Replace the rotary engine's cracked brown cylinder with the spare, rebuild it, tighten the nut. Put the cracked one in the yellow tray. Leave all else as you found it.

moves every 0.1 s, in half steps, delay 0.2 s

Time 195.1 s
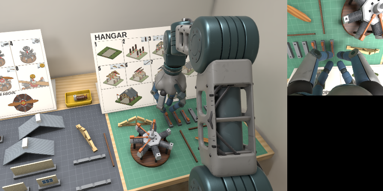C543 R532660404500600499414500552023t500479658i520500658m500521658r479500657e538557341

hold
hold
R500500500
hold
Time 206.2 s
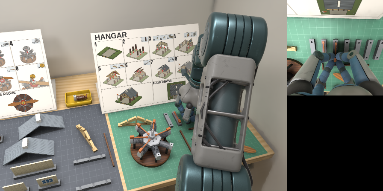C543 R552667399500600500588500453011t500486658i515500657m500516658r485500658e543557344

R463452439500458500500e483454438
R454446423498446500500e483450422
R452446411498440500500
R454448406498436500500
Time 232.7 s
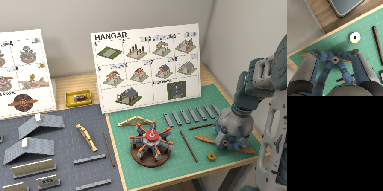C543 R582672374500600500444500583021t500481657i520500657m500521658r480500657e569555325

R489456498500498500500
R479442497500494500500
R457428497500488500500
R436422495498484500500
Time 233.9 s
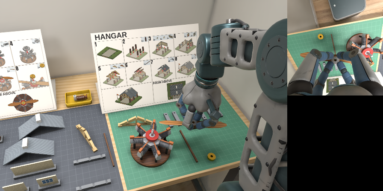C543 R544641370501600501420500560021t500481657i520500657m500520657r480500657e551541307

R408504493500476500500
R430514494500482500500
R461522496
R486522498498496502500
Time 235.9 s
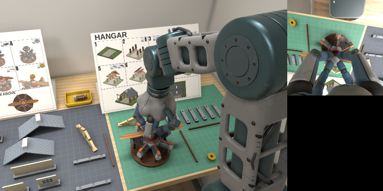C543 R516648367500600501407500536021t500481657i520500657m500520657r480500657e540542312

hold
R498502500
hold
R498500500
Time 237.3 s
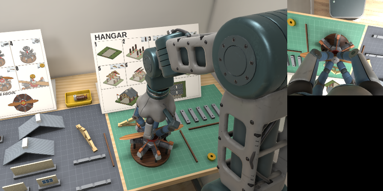C543 R516649367500600502407500536021t500481657i520500657m500520657r480500657e540542312

R500506500t500505497i491501496m500491496r508501496
Rt500502499i497500499m500497499r503500499
R500498500t500499500i501500500m500501500r499500500
Rt500497500i503500500m500503500r497500500
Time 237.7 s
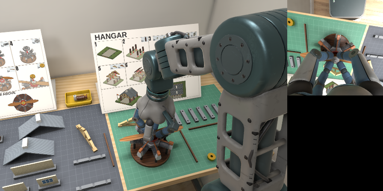C543 R516651367500600501407500536021t500481657i520500657m500520657r480500657e539543313

R500496500t500495500i505500500m500505500r495500500
R500480500t500490500i509500500m500509500r491500500
R504462499t500493500i507500500m500506500r493500500
R526458496500490500500i504500500r496500500
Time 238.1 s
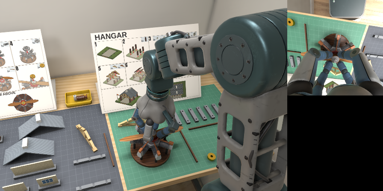C543 R516650367500600501407500536030t500476657i524500657m500525657r476500657e539543313

R552466493500476500500
R583484488500462500500
R605504484498454498500
R619522482498448498500
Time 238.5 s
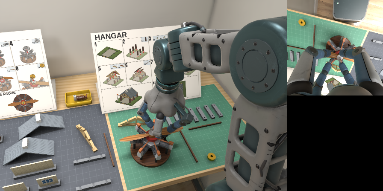C543 R524642367500600502403499524040t500470657i530500657m500529657r471500657e544541307

R621534482498446498500
R617548482500446500500
R609560484500450500500
R589566487500460498500
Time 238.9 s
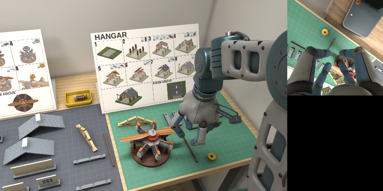C543 R548648363500600500401500486040t500470657i530500657m500529657r471500657e554541303

R563568489500470498500
R534560494502482498500
R514548498
R504526499
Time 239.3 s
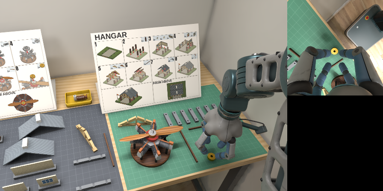C543 R566662360499600499408499460040t500470657i530500657m500529657r471500657e562545309

R500508500500500500500
R500500500
hold
hold
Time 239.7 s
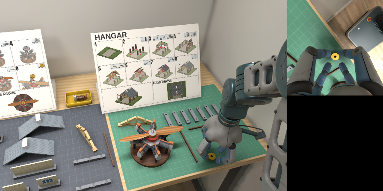C543 R567667360500600500409500459040t500470657i530500657m500529657r471500657e563547313

R500508500
R500518500t500504500i495500500m500495500r505500500
R500522500
R500518500t500504500i495500500
R500512498t500504500i495500500m500495500r505500500
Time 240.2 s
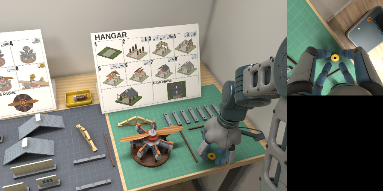C543 R567669360500600500409500459036t500472657i527500657m500527657r473500657e563548314

R498508500t500504500i495500500m500495500r505500500
Rt500504500i495500500m500495500r505500500
Rt500504500i498500500m500495500r505500500
R500500500t500500499i498500499m500498499r502500499
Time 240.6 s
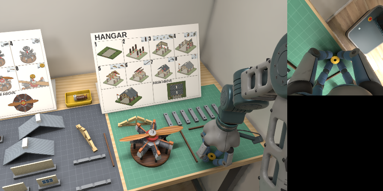C543 R566672360500600500409500459026t500477657i522500658m500522657r478500658e563549316

Rt500504498i491500496m500492496r508500496
Rt500508496i484500492m500485492r515500492
Rt500511495i481500490m500482490r518500490
Rm500483491
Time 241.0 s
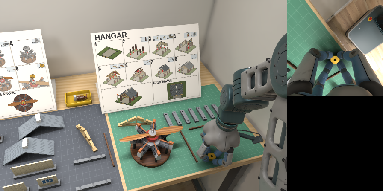C543 R566672360500600500409500459023t500479657i521500657m500520657r479500657e563549316

R500494500
R500482500r517500492
R496466501e500490474
R488450502500496500500e496484464
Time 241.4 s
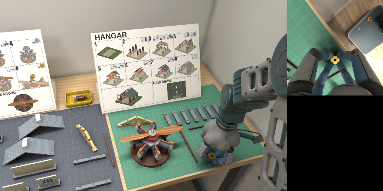C543 R566671360500600500409500459021t500480656i520500657m500519657r480500657e563549316

R472436505500492500500
R451426508500486500500
R429426512500478500500
R411432513498472500500
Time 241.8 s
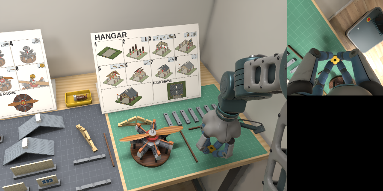C543 R562659361500600500411500455021t500480656i520500657m500519657r480500657e562545309

R397444515498470500500
R390456519498468500500
R391466516500468500500
R393476516500468500500
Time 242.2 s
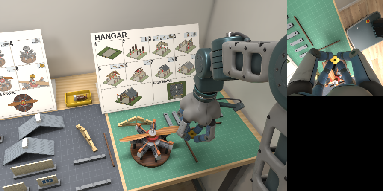C543 R543646364500600500421500438021t500480656i520500657m500519657r480500657e555542303

R405486514500472500500
R421494511500476500500
R447504509500484500500
R472514505498492502500
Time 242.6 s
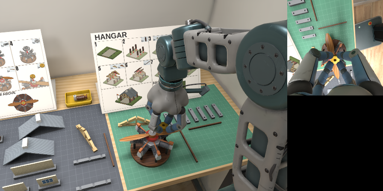C543 R522641367501600500437501422021t500480656i520500657m500519657r480500657e546542307

R490514502500496502500
hold
hold
R500500500
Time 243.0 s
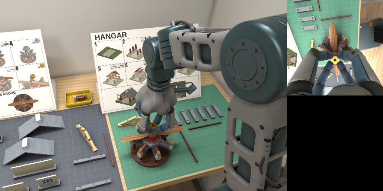C543 R516643367500600500442500419021t500480656i520500657m500519657r480500657e542542310

hold
hold
R500504500
R500508500
R500510500
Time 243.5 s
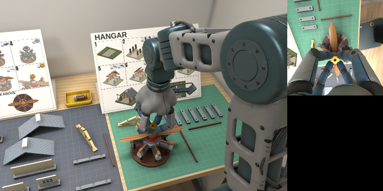C543 R516643367500600500442500419021t500480656i520500657m500519657r480500657e542542310

R500508500
R502508500
R502508500
R500508500
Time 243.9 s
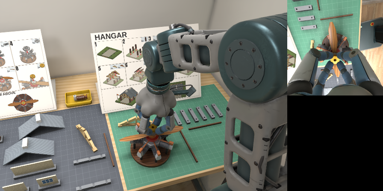C543 R516645368500600500442500419021t500480656i520500657m500519657r480500657e542543311

R500506500
hold
R500500500
hold
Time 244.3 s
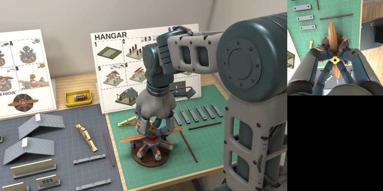C543 R516647367500600500442500419021t500480656i520500657m500519657r480500657e541543312

hold
R500500500500544500500
R500500500500588500500
R500500500500606500500
R500500500500608500500e500502502
R500500500498608500500
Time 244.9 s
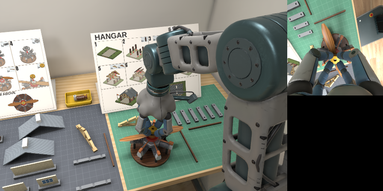C543 R516647367500600500420500440021t500480656i520500657m500519657r480500657e541543312

R500500500500606500500
R500500500500606500500t500509496i483499491m500484492r518499490
R500500500500608500500
R500500500498608500500
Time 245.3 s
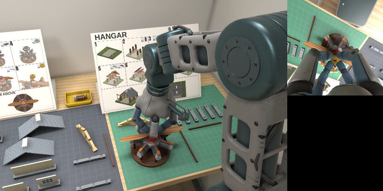C543 R516647367500600500401500515021t500480656i520500657m500519657r480500657e541543312

R500500500500606500500
R500500500500606500500
R500500498500608500500
R500500500500608500500e500500500
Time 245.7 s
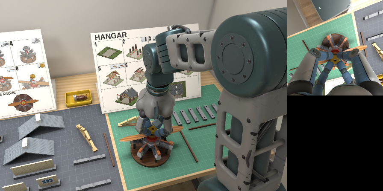C543 R516647368500600500441500581021t500480656i520500657m500519657r481500657e539542312

R500500500500606500500
R500500498500606500500
R500500500500608500500
R500500500500608500500
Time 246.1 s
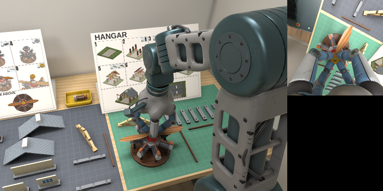C543 R516647368500600500516500599021t500480656i520500657m500519657r481500657e538542312

R500500500500608500500
R500500500500606500500
R498500500500606500500
R498500500500608500500
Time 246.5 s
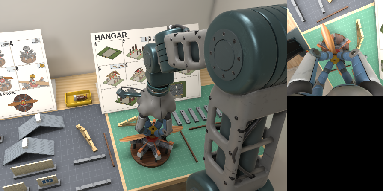C543 R516647368500600500582500557021t500480656i520500657m500519657r480500657e536541312

R500500500502608500500e493498497
R500500500502606500500
R500500500500606500500
R498500500500608500500
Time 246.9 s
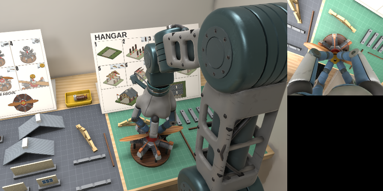C543 R516647367500600500598500482021t500480656i520500657m500519657r480500657e534540311

R498500500500600500500
R500500500500564500500
hold
hold
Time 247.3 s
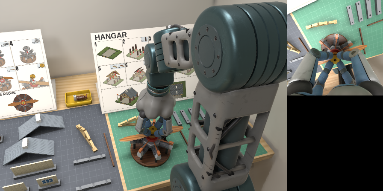C543 R516647367500600500558500419021t500480656i520500657m500519657r481500657e531540311

hold
R500498502500500500500t500505498i491500496m500492496r509500496
Rt500499500i499500500m500499500r499500500
Rt500498500i502500500m500502500r498500500
R500498502500492500500t500498500i502500500m500502500r498500500
R500498502500452500500
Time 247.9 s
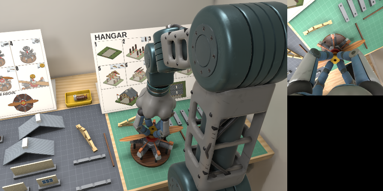C543 R516647367500600500549500413023t500479656i521500657m500520657r479500657e531540311

R500500500500408500500i501500500e519504503
R500500500500386500500
R502500500500382500500
R500500500500382500500
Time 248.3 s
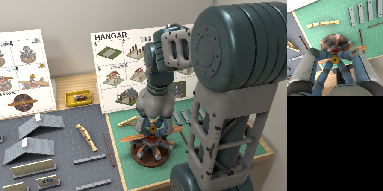C543 R516647368500600500576500435027t500477656i522500657m500523657r477500657e532540311

R500500500500382500500
R500500498500382500500t500499500i502500500m500502500r499500500
R500500498500382500500
R500500500500382500500r499500500
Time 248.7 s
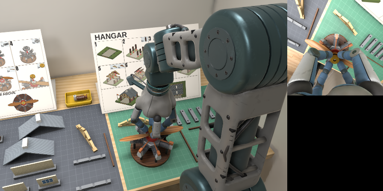C543 R516647368500600500599500516027t500477656i523500657m500523657r477500657e535541311

R500500500498382500500t500499501r499500500
R500500500498382500500t500499501i501500500m500501500r499500500
R500500500500382500500t500499501r499500500
R500500500500382502500e514506502
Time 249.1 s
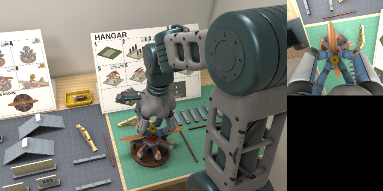C543 R516647368500600500551500586030t500476657i525500657m500524657r476500657e537541312

R500500500500382500500
R502500500500382500500
R498500500500382500500
R500500500500382500500
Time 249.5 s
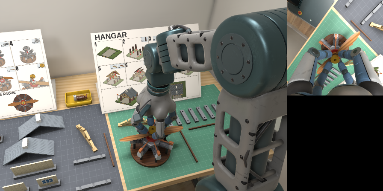C543 R516647368500600500467500594031t500475658i525500657m500525657r475500657e539542312

R500500500500382500500
R500500500500382500500
R500500500500382500500
R500500500500380500500
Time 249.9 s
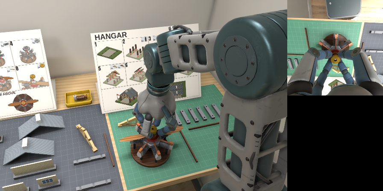C543 R516647368500600500406500535031t500475658i525500657m500525657r475500657e540542312

R500500500500382500500t500505500i496500500m500496500r505500500
R500500500500382500500
R500500500502390500500t500506500i496500500m500496500r505500500
R500500500502430500500t500506500i496500500m500496500r505500500
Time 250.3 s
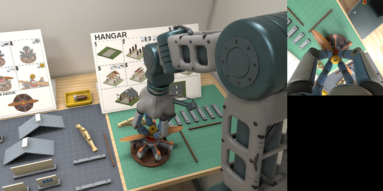C543 R516647368500600499413500451030t500476658i525500657m500524657r476500657e541543312

R500500500500474500500t500501500i498500500m500501500r500500499
R500500500t500505497i494500497m500493497r507500497
Rt500509494i487500493m500486493r514500493
Rt500511494i485500492m500484492r516500492
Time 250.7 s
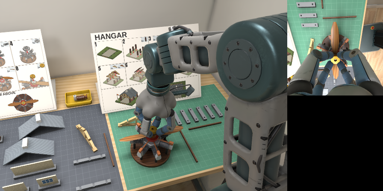C543 R516647368500600500450500413023t500480659i521500658m500522658r479500658e541543312

R500498500500524500500t500508496i489500495m500488494r513500494
R500498500500566500500r512500494e504502499
R500498500500598500500i488500494m500487494r513500494
R500498500500608500500t500509496i486500493m500485493r515500493
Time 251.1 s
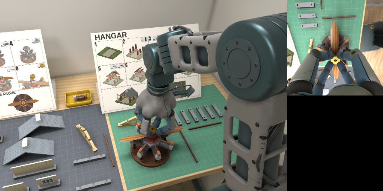C543 R516647368500600500444500417020t500482657i520500657m500521657r481500657e541543312

R498498500500610500500t500511495i485500492m500483492r516500492
R500498500500610500500i484500491r517500491
R500498500500610500500i484500492
R498498500500610500500
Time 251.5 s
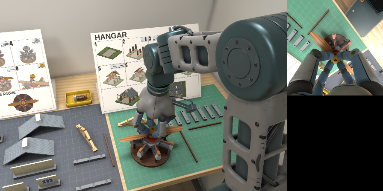C543 R516647368500600500403500478020t500481657i520500657m500520657r481500657e541543312

R498498500500610500500
R498498502500608500500
R498498502500608500500e500500500
R500498502500610500500
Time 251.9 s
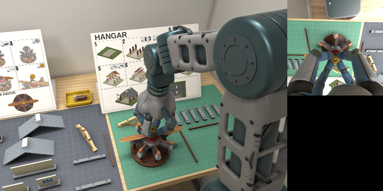C543 R516647367500600500417500555020t500482657i520500657m500520657r481500657e540542312

R500498502500610500500
R500498502500610500500
R500498502500610500500
R500498502500610500500
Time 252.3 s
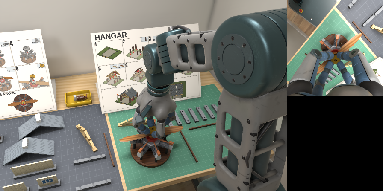C543 R516647367500600500472500596020t500481657i520500657m500520657r481500657e539542312

R500498502500610500500
R500498502502610500500
R500498502502610500500e496498499
R502498502500610500500
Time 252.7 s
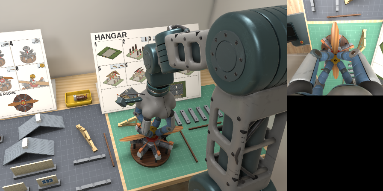C543 R516647367500600499559501581020t500481657i520500657m500520657r481500657e537541312

R502498502500608500500
R502498502500610500500
R502498502500610500500
R502498502500610500500
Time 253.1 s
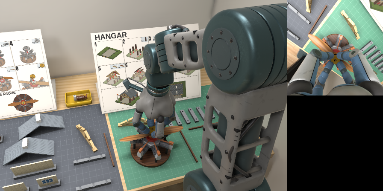C543 R516647367500600500599500514020t500481657i520500657m500520657r481500657e535541312

R502498502500610500500
R502498500500610498500e491498497
R502498500500586498500
R502498500500542500500
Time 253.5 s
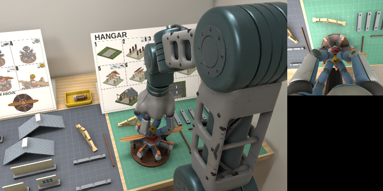C543 R516647368499600500578500438020t500482657i520500657m500520657r481500657e532540311

hold
hold
Rt500508496i488500494m500487494r513500494
R502496500t500503499i496500498m500496498r504500498
